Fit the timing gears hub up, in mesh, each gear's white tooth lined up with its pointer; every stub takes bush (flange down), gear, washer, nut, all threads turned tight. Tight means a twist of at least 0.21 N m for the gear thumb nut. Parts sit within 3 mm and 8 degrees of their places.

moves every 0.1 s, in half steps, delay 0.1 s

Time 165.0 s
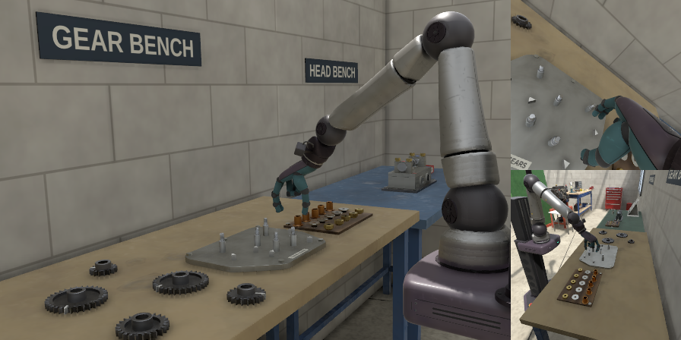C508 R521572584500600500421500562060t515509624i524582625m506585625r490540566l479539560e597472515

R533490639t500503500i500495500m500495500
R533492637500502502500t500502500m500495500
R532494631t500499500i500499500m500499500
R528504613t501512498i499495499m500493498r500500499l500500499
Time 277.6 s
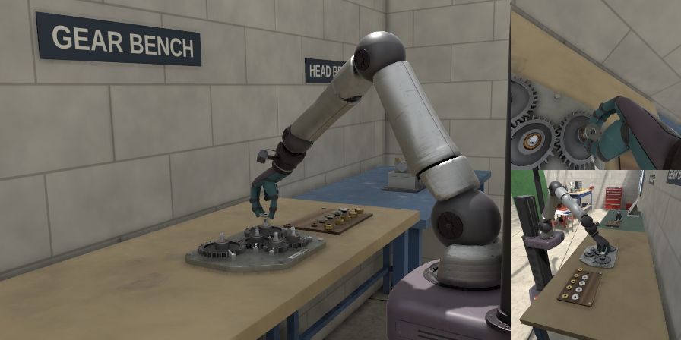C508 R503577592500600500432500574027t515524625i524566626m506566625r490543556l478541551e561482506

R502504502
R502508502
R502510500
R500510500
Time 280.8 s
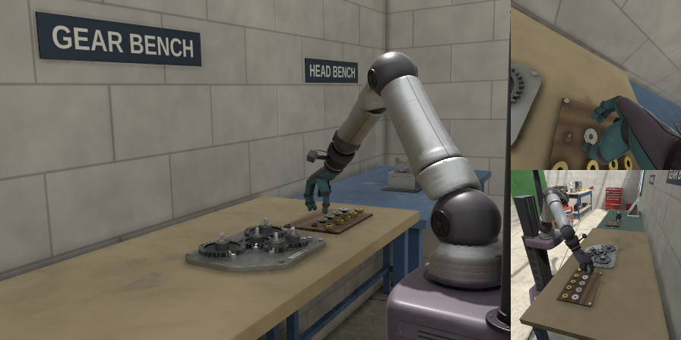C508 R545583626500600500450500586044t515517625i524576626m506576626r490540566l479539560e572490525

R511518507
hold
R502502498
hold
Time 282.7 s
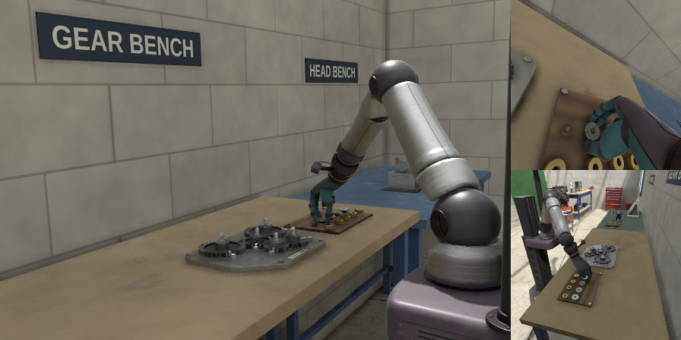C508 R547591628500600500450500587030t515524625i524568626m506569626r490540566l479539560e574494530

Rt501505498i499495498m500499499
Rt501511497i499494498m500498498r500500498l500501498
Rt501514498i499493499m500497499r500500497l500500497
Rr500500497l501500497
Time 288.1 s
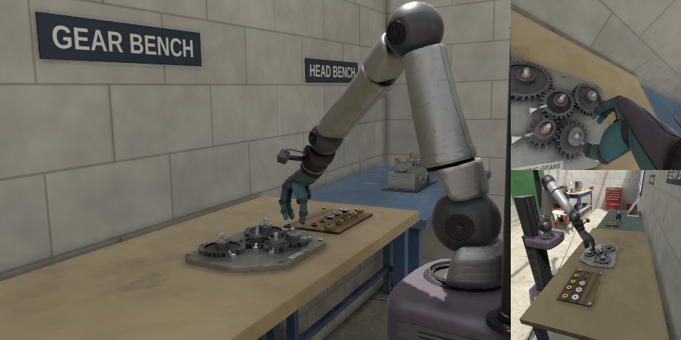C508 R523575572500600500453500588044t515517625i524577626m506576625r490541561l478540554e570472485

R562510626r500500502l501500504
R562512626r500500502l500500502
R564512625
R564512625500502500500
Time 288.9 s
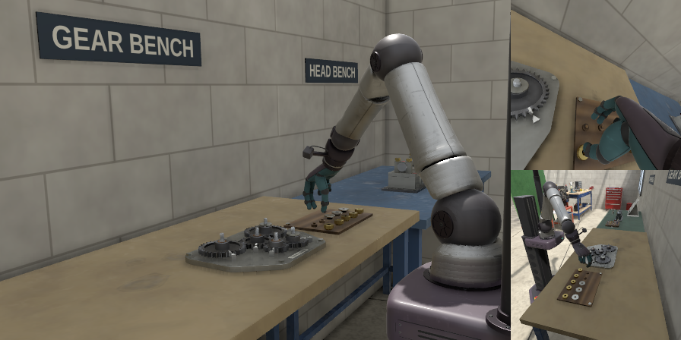C508 R543579614500600499454501589044t515517625i524577626m506576625r490540566l479539560e571483516

R553518608
R545524591
R534530564
R521530538
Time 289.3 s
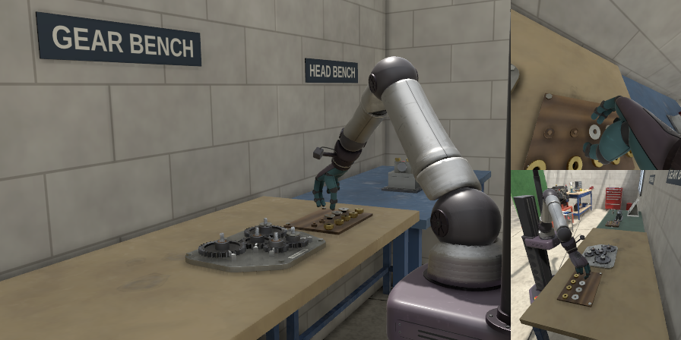C508 R552582633500600500455500589044t515517625i524577626m506576625r490540566l479539560e574494530

R510522517
hold
R500504500
hold
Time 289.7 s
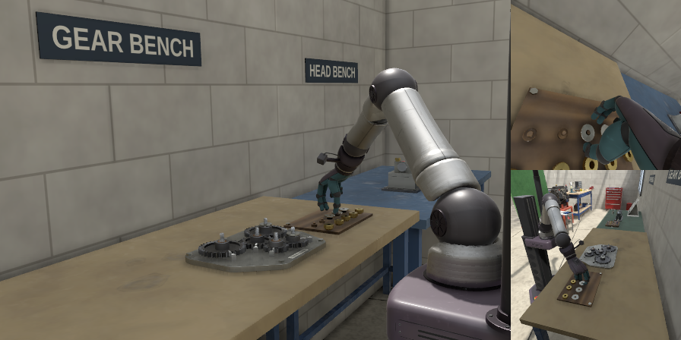C508 R555586639500600500455500589044t515517625i524577626m506576625r490540566l479539560e575498535

hold
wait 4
R500496496
hold
hold
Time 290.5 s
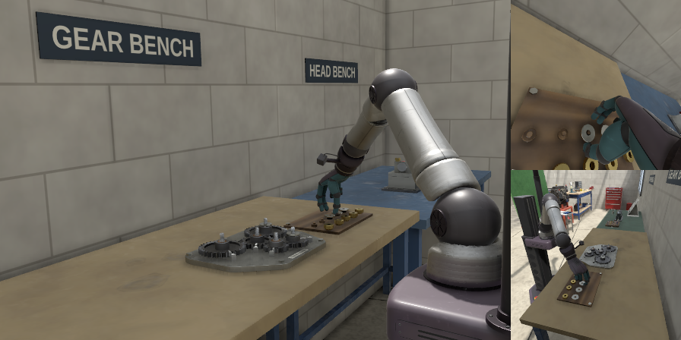C508 R555586639500600500455500589044t515517625i524577626m506576625r490540566l479539560e575498535

hold
R502510496
R502520496
R502526496
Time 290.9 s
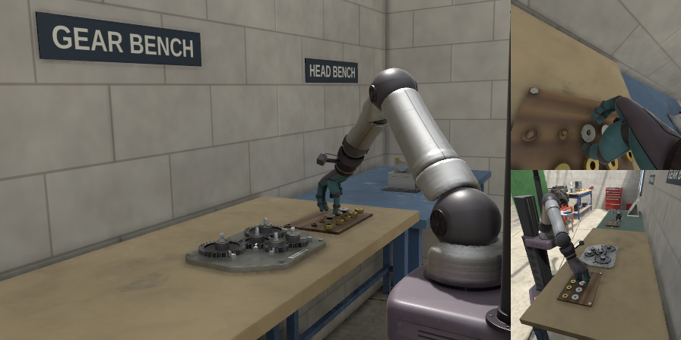C508 R554587638500600500455500589044t515517625i524577626m506576625r490540566l479539560e575498535

R502522498
hold
hold
R500500498
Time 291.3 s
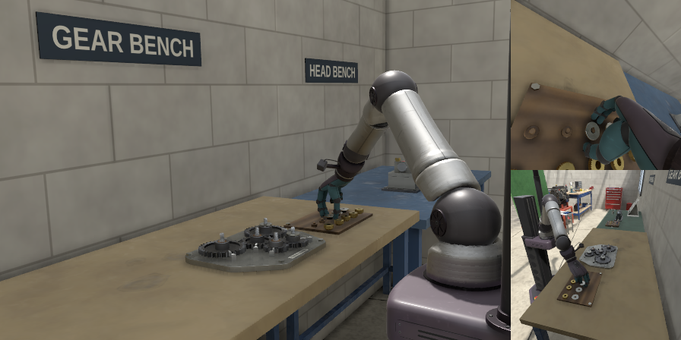C508 R555591638500600500455500589044t515517625i524577626m506576625r490540566l479539560e576499536

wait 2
Rt500506499i500494499m500495500
hold
Rt500505500i500495500m500495500
Rt499503500i500496500m500495500
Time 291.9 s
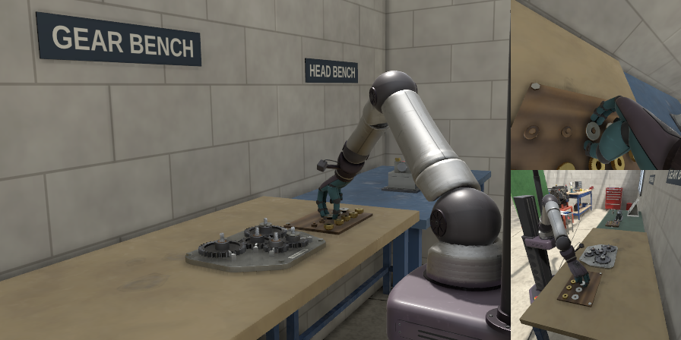C508 R555591638500600500455500589035t516522624i524572625m506572625r490540566l479539560e576499536

Rt499503500i500496500m500495500
Rt500504500i500495500m500495500
Rt500499500m500501500
Rt500503499i500500499m500499499
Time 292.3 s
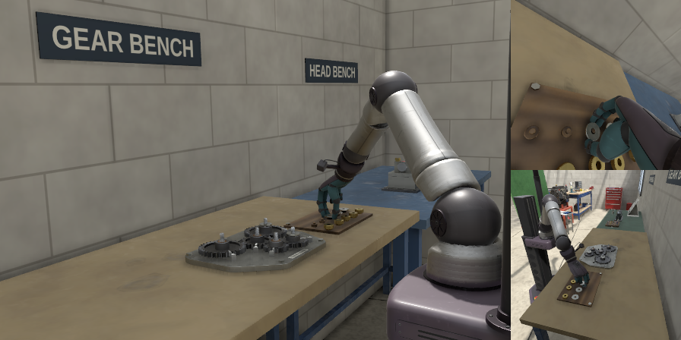C508 R555591638500600500455500589029t515523624i524568625m506568626r490540566l479539560e575499536

Rt501509498i500499499m500496498r500500497l500501498
Rl501500497
R500490498i499497500r500500497l501501497
R500474496r500500497l501501497
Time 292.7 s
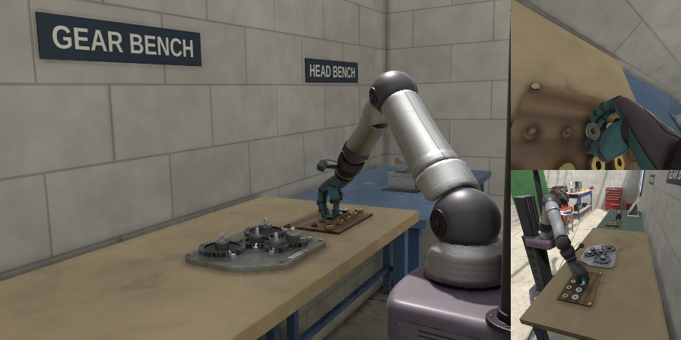C508 R555591638500600500455500589028t515525624i524568625m506568625r490540564l479539558e576499536

R488460481i499496499r500500497
R469450457r500500497l500500498e477464458
R447452432r500500497l500500498e467452440
R429460412l500500498
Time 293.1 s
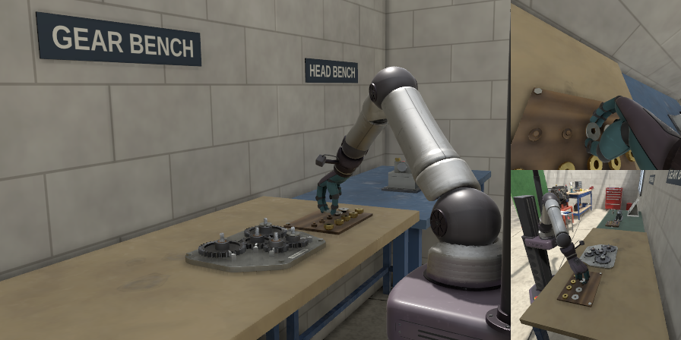C508 R553586636500600500455500589028t515525624i523568625m506568625r490540560l479540555e574496533

R422470401t500508499m500495499r500501497l500501498
R417476395500498500500l500501498
R417478393
R417478393
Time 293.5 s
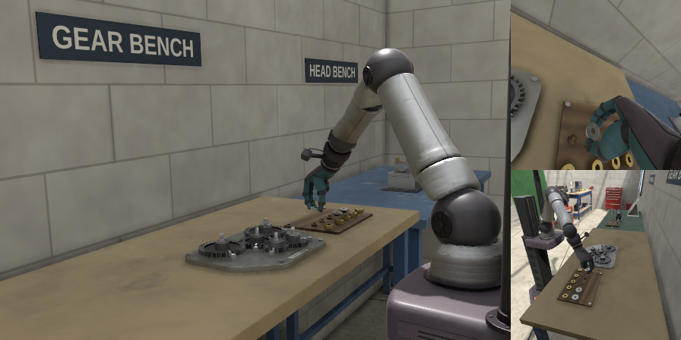C508 R540580621500600501455499589028t515524624i523567625m506567625r490541557l478541552e568487520

R415478393t500509498r500502499l500501499
R417478393498498500500
R417478393
R417478395
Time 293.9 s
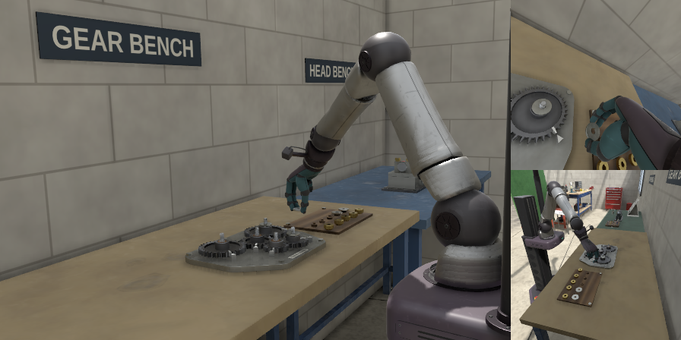C508 R526577603500600500454500589028t515525624i523567625m506567625r490543556l478542551e563481507

R415478395500498500500
R415478395
R419480397
R424484402
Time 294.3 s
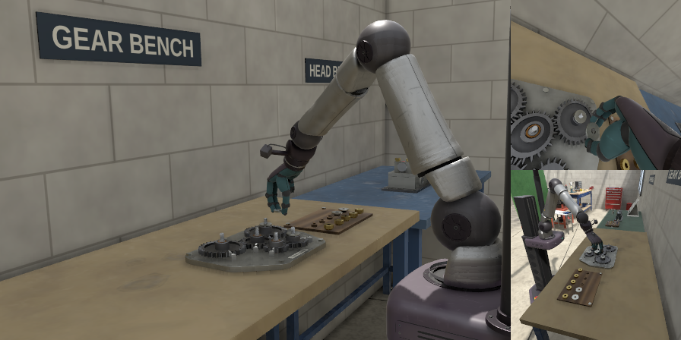C508 R511573586500600500453500588028t515525624i523567625m506568625r490543556l478542551e559478493

R435496415
R450514434
R467528458
R483532478
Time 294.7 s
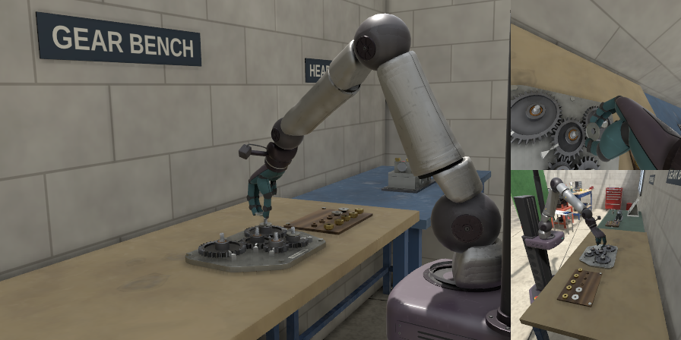C508 R500572571500600500453500588028t515525624i523567625m506568625r490543556l478542551e555477482

R495524493
hold
hold
hold
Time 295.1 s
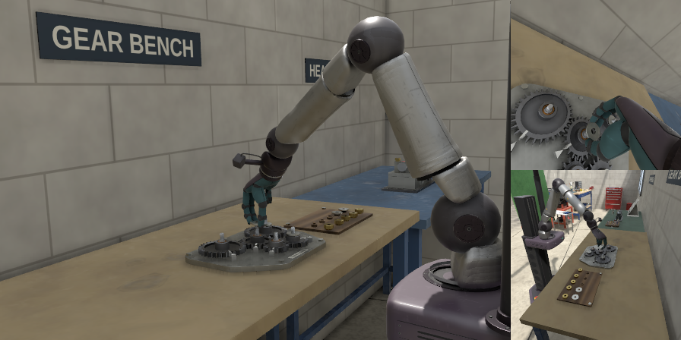C508 R497577568500600500453500588028t515525624i523567625m506568625r490543556l478542551e553478482

R502500500
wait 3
R504498502
hold
hold
R502500500
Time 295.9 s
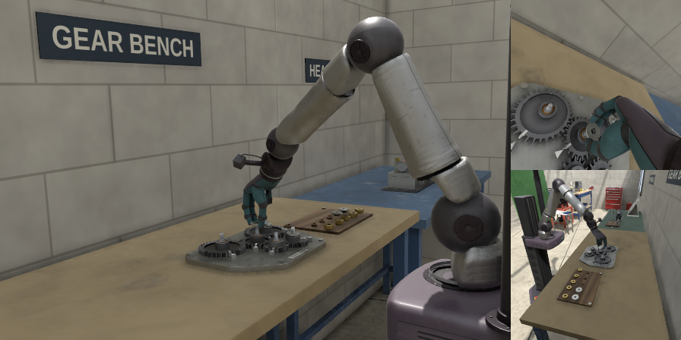C508 R497577569500600500453500588028t515525624i523567625m506568625r490543556l478542551e553478482

R502500500
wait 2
R502502500e491502495
R502508498502500500500
R500510498
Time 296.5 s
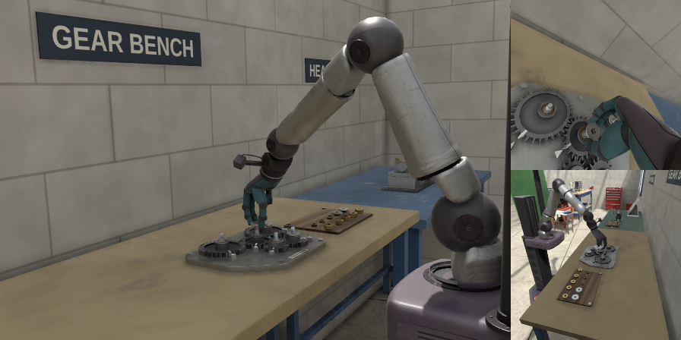C508 R497577569500600500453500588028t515525624i523567625m506568625r490543556l478542551e552478482

R502510500
R502510500
R502512500
R502516500
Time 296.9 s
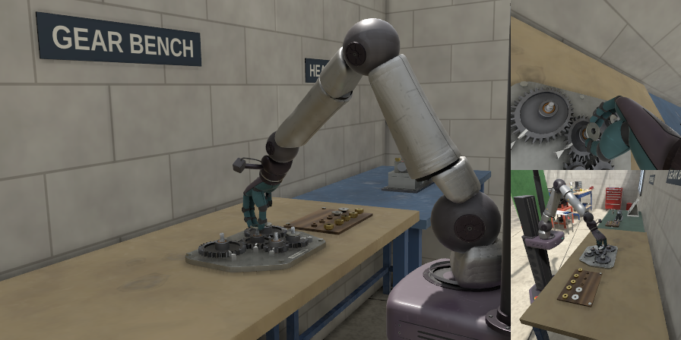C508 R497579569500600501453499588028t515525624i523567625m506568625r490543556l478542551e551479482

R502520500
R504522500
R504520500
R502512500
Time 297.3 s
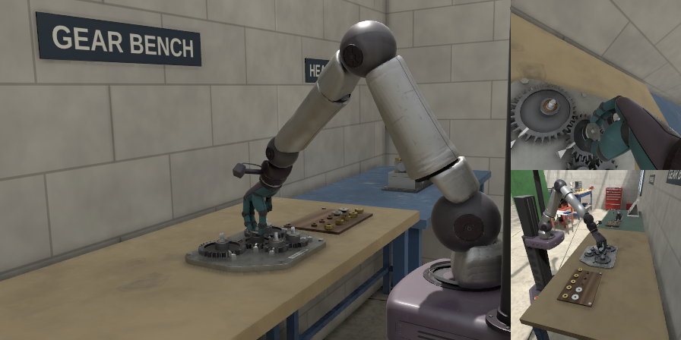C508 R497583569500600501453499588028t515525624i523567625m506567625r490543556l478542551e549480483

R502506500
hold
hold
R502498500t500506499i500498500m500496499
R502494500t500502500i500499500m500499500
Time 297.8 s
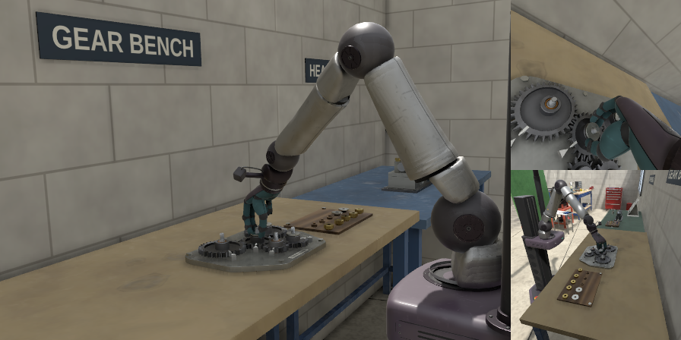C508 R497584569500600501453499588028t515525624i523567625m506567625r490543556l478542551e549480484

R502478500t500499500i500501500m500501500
R502460502t500497500i500503500m500503500
R509444509500500500500t500495500i500505500m500505500
R519440520t500494500i500506500m500507500r500498504l500498503
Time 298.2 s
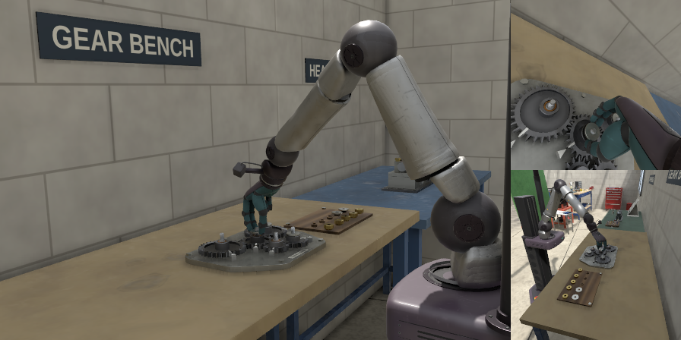C508 R497580569500600501453499588033t515522625i524570625m506570626r490543556l478542551e550479483

R540454546t500496500r500499504
R561472573500502500500r500498507l501498506
R580494595i500501500l501499503
R587504606500504500500r499500503
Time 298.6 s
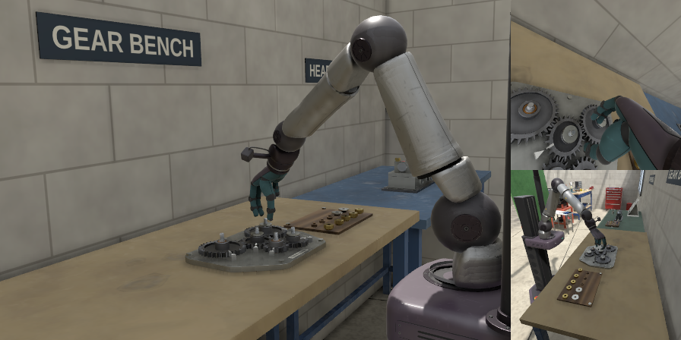C508 R504574577501600501454500589043t514517625i524575625m506576626r490541562l478540556e555477484

R590510610r500500502l500500502
R592510612500504502500r500500502
R592512612r500500502
R592512612500504502500l500500502
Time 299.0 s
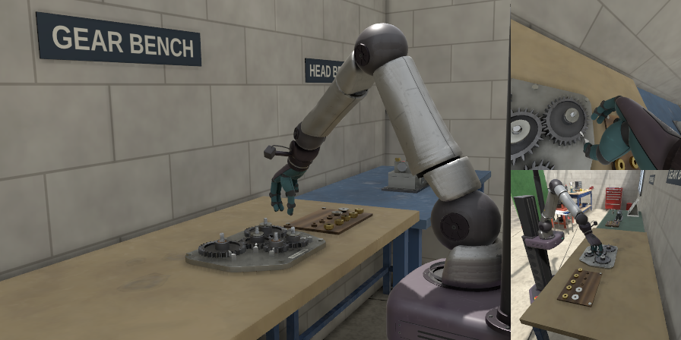C508 R518575595500600501455500589044t515517625i524575625m506576626r490540565l478539558e559479498

R592512610
R592512610500504500500
R592512610500504500500
R590512610e526546581
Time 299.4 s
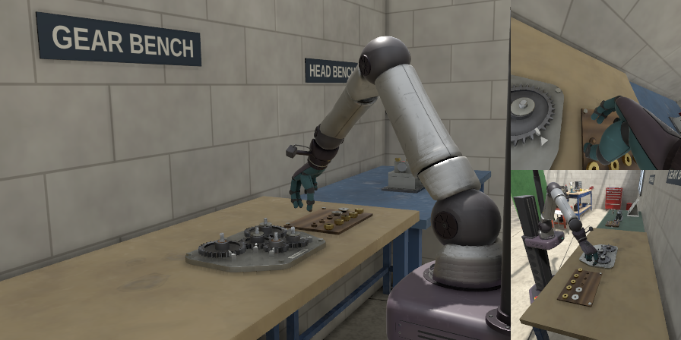C508 R534577614500600500457500590044t515517625i524575625m506576626r490541566l478539559e565483512

R590512610500504502500
R592512608
R589512606500504502500
R585514603
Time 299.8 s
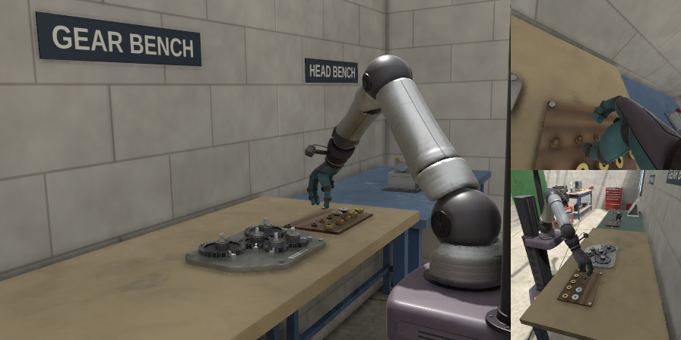C508 R549580632500600500459500591044t515517625i524575625m506576626r490541566l478539559e570492526

R573520588
R559526571502502500500
R540530546
R521526524
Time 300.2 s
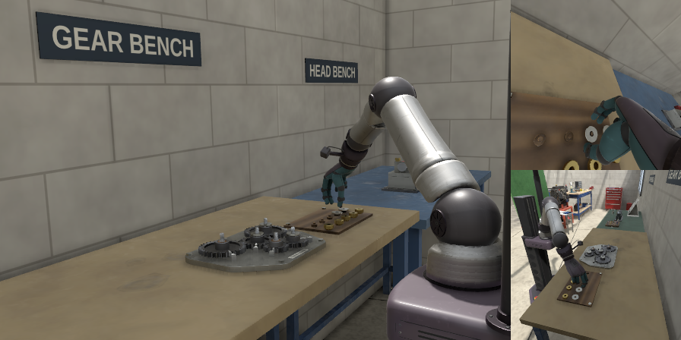C508 R560583647499600500460500592044t515517625i524575625m506576626r490541566l478539559e576502538

R509518507
hold
hold
hold
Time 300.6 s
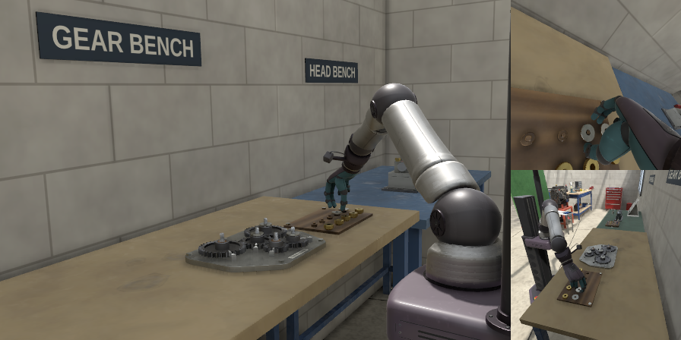C508 R562586649500600500460500592044t515517625i524575625m506576626r490541566l478539559e577506541

hold
R500498498
R500500498
R500508498
R500516496
R500522496
R500520496
